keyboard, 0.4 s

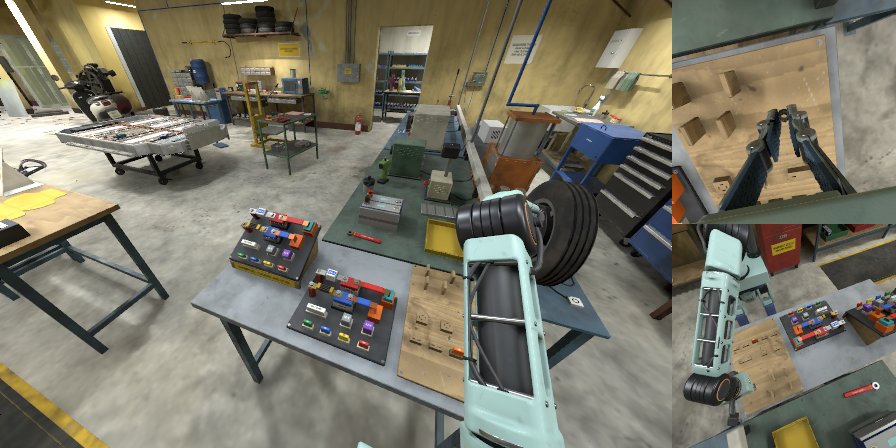R 495 606 497, 0 100 1, 95 0 -30, 12. Base. Camera 691, 0 59 81, 100 0 0

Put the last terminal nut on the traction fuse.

> a94 r7 w12 q29 x12
